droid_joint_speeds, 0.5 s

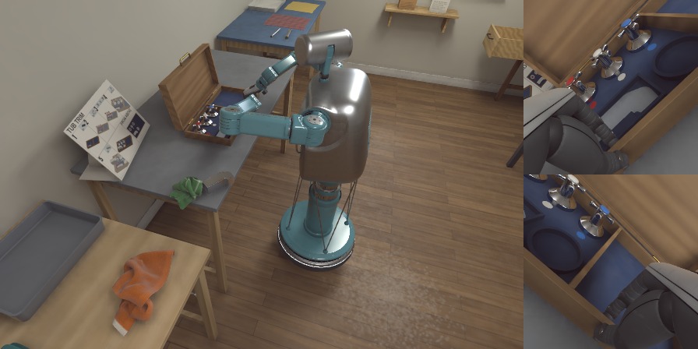R joints 95 62 -98 124 44 -66 74, 511 -247 856, 0 0 -100, 100 0 0, 0, tips 16 38 124, 16 57 126, 7 45 63. L joints 106 15 -108 109 50 -79 104, 506 13 855, 0 0 -100, -100 0 0, 0, tips 15 -36 124, 16 -54 125, 7 -45 63. Torso joints 225. Base. Camera -18 1219 1824, 21 -69 -69, -95 -31 1

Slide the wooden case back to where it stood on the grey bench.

[0.03, 0.21, -0.06, 0.11, -0.03, 0.02, 0.02, 1.00, 0.000, 0.000, 0.000, 0.000, 0.000, 0.000, 0.000, 0.000, 0.000, -0.03, -0.14, 0.04, -0.12, 0.01, 0.05, -0.09, 1.00, 0.000, 0.000, 0.000, 0.000, 0.000, 0.000, 0.000, 0.000, 0.000, 0.000, 0.000, 0.000, 0.000]
